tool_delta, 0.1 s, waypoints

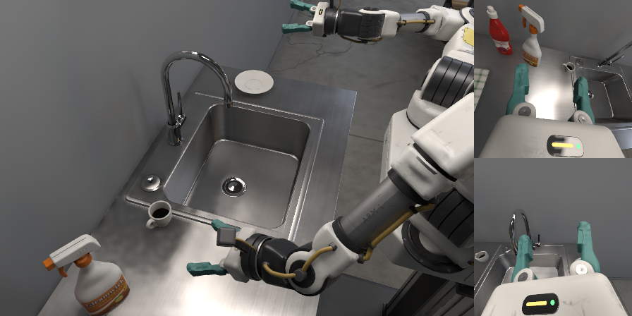R 139 479 917, -94 7 34, 30 -30 90, 72. L -49 574 311, -81 44 40, 42 -5 91, 72. Camera 903, 0 75 67, 100 0 0

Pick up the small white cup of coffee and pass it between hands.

R500500500 L498540598514471493500
